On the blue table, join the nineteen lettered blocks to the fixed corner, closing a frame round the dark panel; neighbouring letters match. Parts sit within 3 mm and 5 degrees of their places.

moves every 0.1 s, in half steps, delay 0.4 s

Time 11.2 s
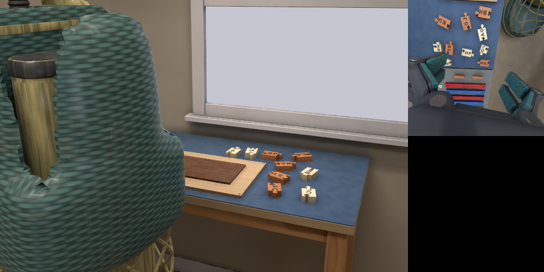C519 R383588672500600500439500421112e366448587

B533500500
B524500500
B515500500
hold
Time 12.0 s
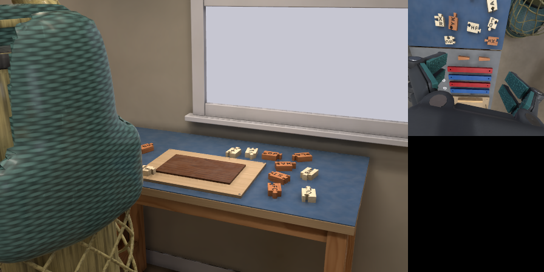C519 R360588690501600500439500421112e344448604

R504500498 B499500464
R505498498 B500500456
B500500449
B500500443
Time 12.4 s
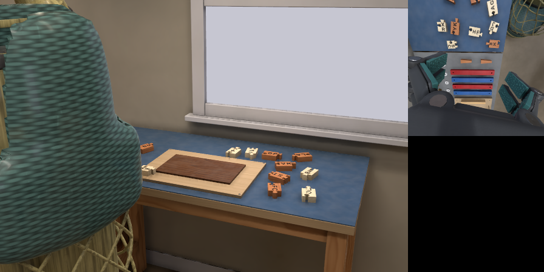C519 R370588691501600500435500424112e349448606

B500500437
B500500432
R503498497 B500500427
B500500424
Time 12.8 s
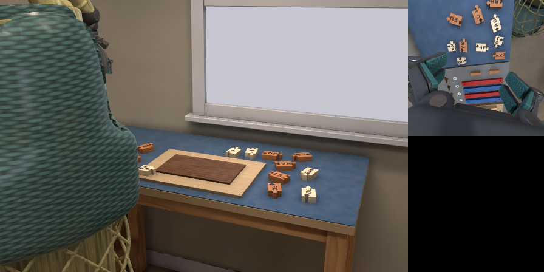C519 R398588691500600500424500435112e364448611

B500500420
B500500418
B500500418
B500500417
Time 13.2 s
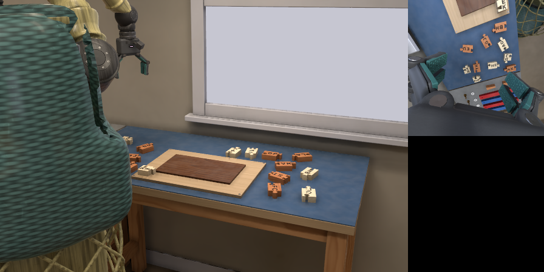C519 R437588684500600500412500452112e387448613

B500500418
B500500420
B500500421
B500500424
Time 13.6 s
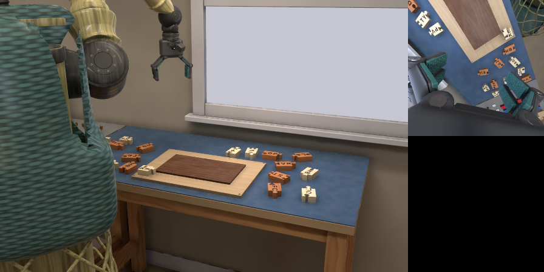C519 R479588666500600500403500476112e413448609

B500500428
B500500434
B500500438
B500500444
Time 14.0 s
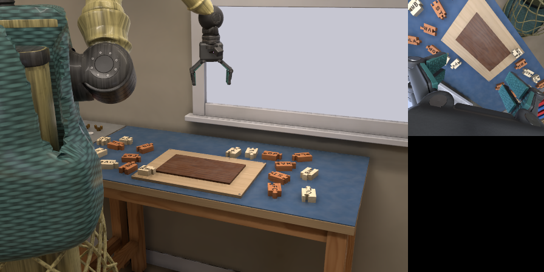C519 R514588639500600500400500499112e436447599

B500500451
R499500503 B500500458
R497500503 B500500466
B500500474
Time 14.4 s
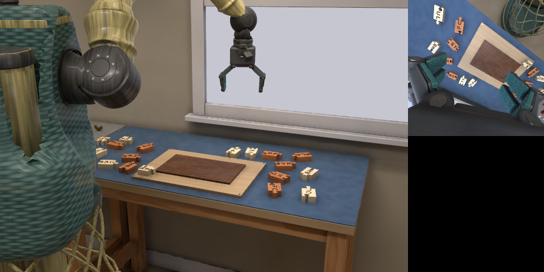C519 R536588612500600500402500518112e452447588

B500500482
R497498503 B500500491
hold
hold
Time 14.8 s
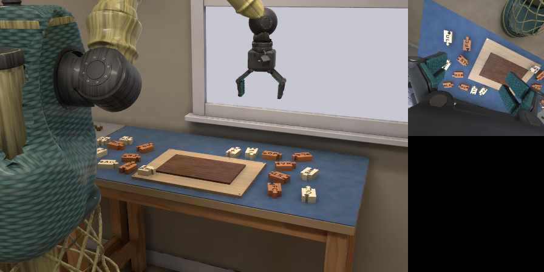C519 R546588596500600500404500529112e460448581

hold
hold
hold
R490502507500498500460
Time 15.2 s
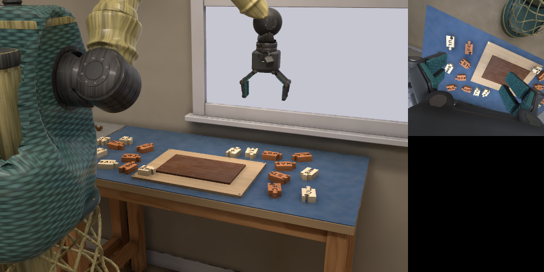C519 R547588594500600500405500530112e461448580

R476504520500494500460
R456510535500488500460
R436514548500482500466e461502511
R421518559500478500500e449504514
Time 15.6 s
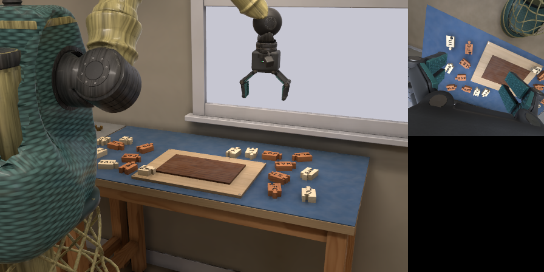C519 R547588594500600500404500530108e461448580

R413520570500476500500e447506513
R410522573500474500500e448506512
R411524571503474501500e453506512
R409524571503474501500e463504506
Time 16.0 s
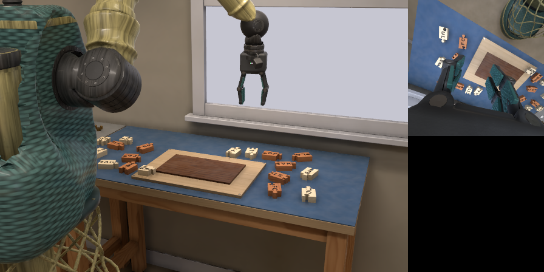C519 R534591604500600499402500518055e453448582

R409524571501476502500e482498495
R409524571501474502500e493496494
R412524572503474501500e499498498
R412526572503474501500e511498500
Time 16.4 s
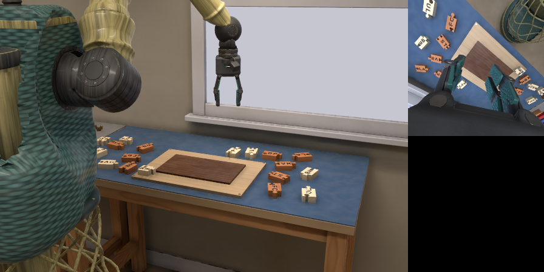C519 R515597620501600499400501498055e441450585

R411526571501476502500e505506506
R411526571501476502500e506510513
R410528573501474502500e506514519
R410528573503474501500e512516521
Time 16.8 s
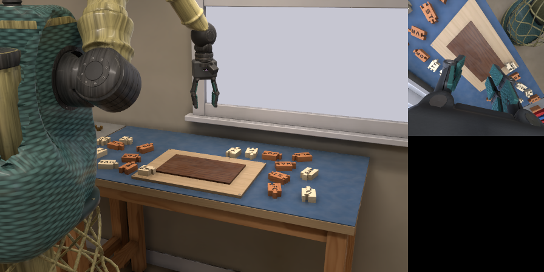C519 R495602635501600499402501479055e439450585

R411530571503474501500e505522526
R413530570501474502500e505526531
R412532572501474502500e511530534
R412532572503476501500e506532537
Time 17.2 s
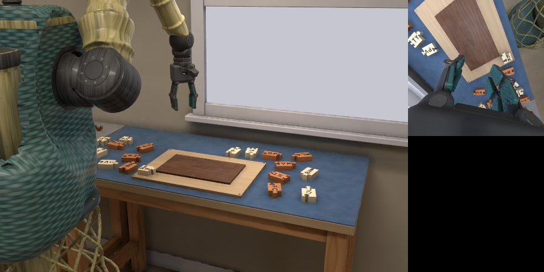C519 R476609650501600499408500461055e439454590

R414534572503476501500e503538540
R413534570501474502500e501542541
R413538570501474502500e509548544
R415540569503474501500e517550547
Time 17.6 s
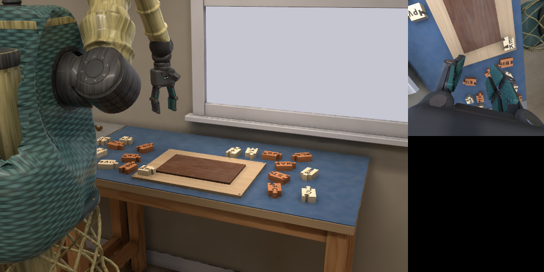C519 R456616666501600499417500444055e438460597

R417540568503476501500e512556547
R417544568500476500500e511564550
R417548568500476500500e515572553
R420552567503478501500e510576552
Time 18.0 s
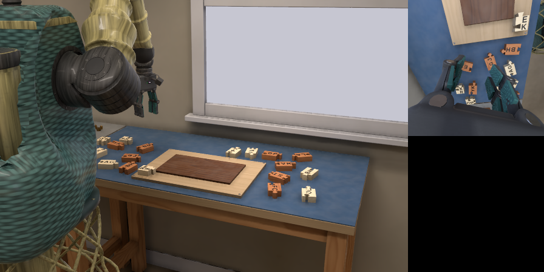C519 R437624681500600499430500429055e439470607

R423558563503484501500e505582550
R430564558503492501500e508590551
R440566551e512592547
R457564537e512580536
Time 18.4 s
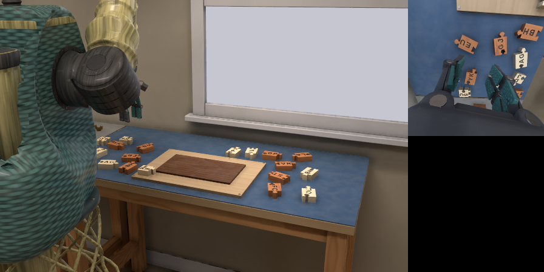C519 R419634695500600499443499418055e441486618

R475558522e515568528
R487540510e513546518
R497526503
R501514502
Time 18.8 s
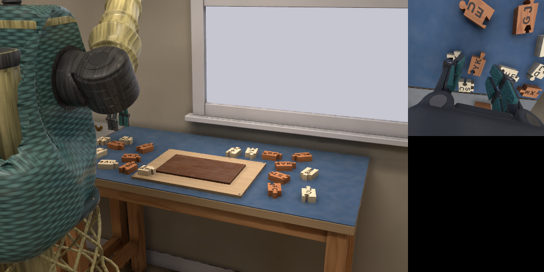C519 R405648706500600499446499416055e442505628

R500510500500500500500
R500506500
hold
hold
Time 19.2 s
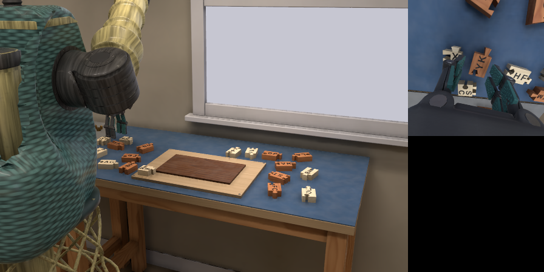C519 R403654707500600500446500416055e444512631

hold
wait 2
R502500499
hold
R502500499
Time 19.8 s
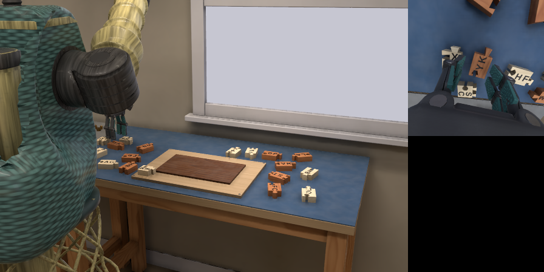C519 R403655707500600500446500416055e443512631

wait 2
R494510492500498500500
R492520486
R492526488499498498500
R496524495e505520506
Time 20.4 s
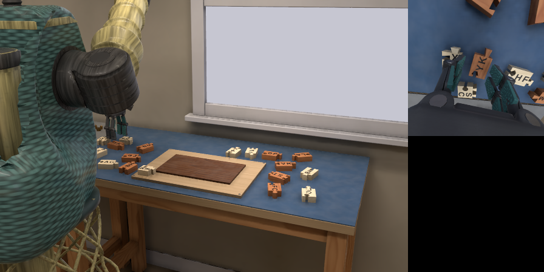C519 R404655707500600500446500416055e444512631

R497526499e515526509
R502526499e514524507
R500518500e507518506
R498506501500500500460
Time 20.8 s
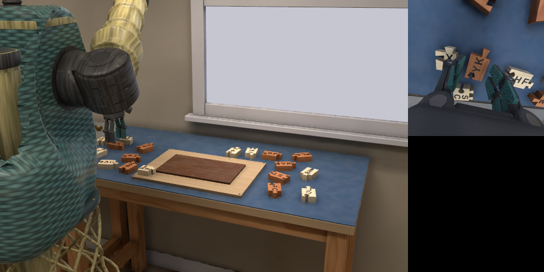C519 R402660705500600499448500415055e443515632

R499502498500500500460
R501502497500500500460
R500502500500500500490
R500498500500500500490
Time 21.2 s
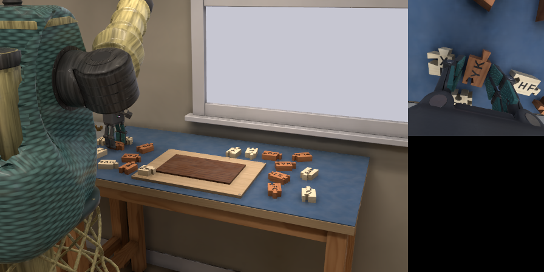C519 R402664705500600499448500415055e445519633

R499484498500500500490
R501468497
R507452490500506500500
R514448478500514500500
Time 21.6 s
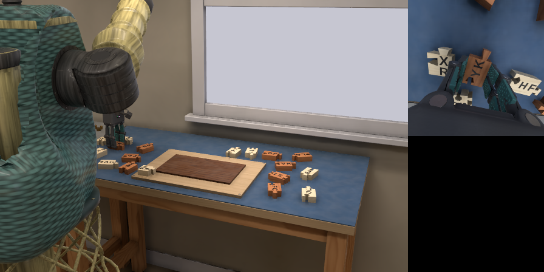C519 R402664705500600499447500415043e445519633

R529456458500526500500
R543468439500538500500
R553480423498548501500
R562488413498554501500
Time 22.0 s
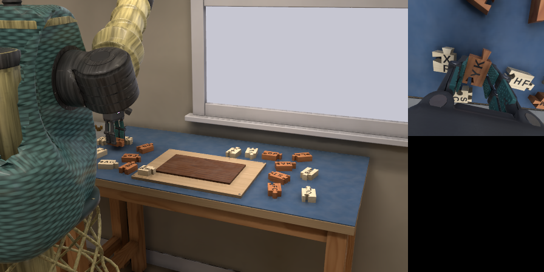C519 R403657704500600500445500417043e446510630

R565494410498556501500
R566498409498556501500
R565500410497556499500
R565500410497556499500
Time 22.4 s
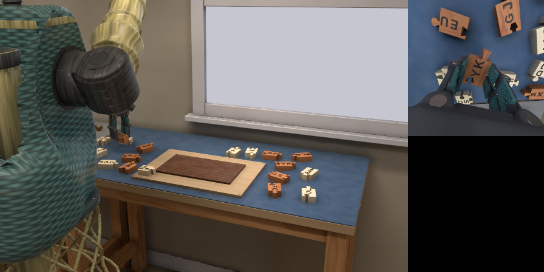C519 R413651690500600500422500437043e447495624

R565500410500556500500
R565500410500556500500
R562502413497554499500
R558504419497550499500
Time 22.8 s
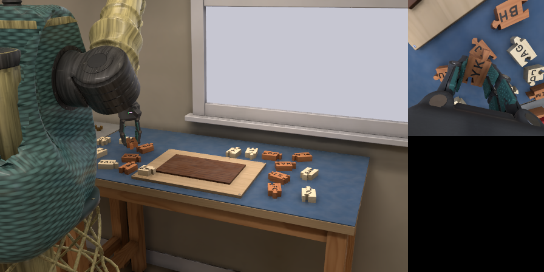C519 R428650670500600500403500475043e446484617

R548506432500544500500
R537508446500534500500
R526512464497522499500
R513512481497512499500
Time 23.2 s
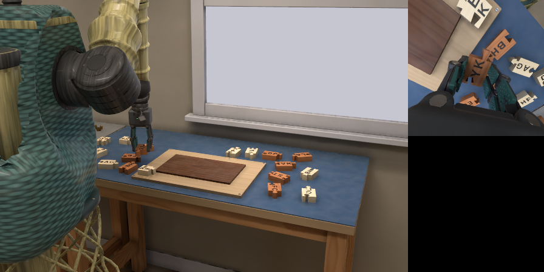C519 R442651651500600500401500516043e448478613

R505510491
R503506497
hold
hold
